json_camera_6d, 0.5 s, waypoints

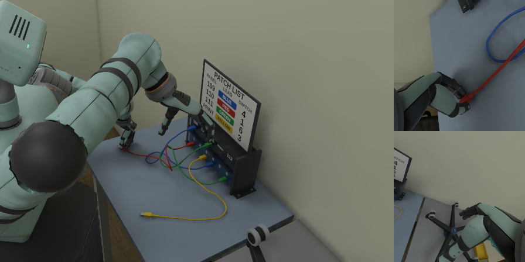R -25 5 839, -8 79 61, 100 9 1, 81, tips 13 -10 103, 18 89 104, 3 90 105. L -294 62 1576, -34 91 21, -36 8 -93, 15, tips 13 -25 104, 20 -52 105, 5 -54 105. Base. Camera 1824, 8 -79 -61
{"right": {"position": [-0.025, 0.005, 0.839], "rotation": [0.044, -0.606, 0.795, 0.996, 0.090, 0.014], "gripper": 0.081, "thumb": [0.013, -0.010, 0.103], "index": [0.018, 0.089, 0.104], "middle": [0.003, 0.090, 0.105]}, "left": {"position": [-0.294, 0.062, 1.576], "rotation": [0.866, 0.396, -0.306, -0.364, 0.080, -0.928], "gripper": 0.015, "thumb": [0.013, -0.025, 0.104], "index": [0.020, -0.052, 0.105], "middle": [0.005, -0.054, 0.105]}, "base": [0.000, 0.000, 0.000]}

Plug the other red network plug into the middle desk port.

{"right": {"position": [-0.025, 0.005, 0.839], "rotation": [0.044, -0.605, 0.795, 0.996, 0.090, 0.014], "gripper": 0.081, "thumb": [0.013, -0.010, 0.103], "index": [0.018, 0.089, 0.104], "middle": [0.003, 0.090, 0.105]}, "left": {"position": [-0.294, 0.064, 1.576], "rotation": [0.866, 0.397, -0.306, -0.363, 0.077, -0.929], "gripper": 0.017, "thumb": [0.013, -0.025, 0.105], "index": [0.021, -0.057, 0.106], "middle": [0.005, -0.054, 0.105]}, "base": [0.000, 0.000, 0.000]}
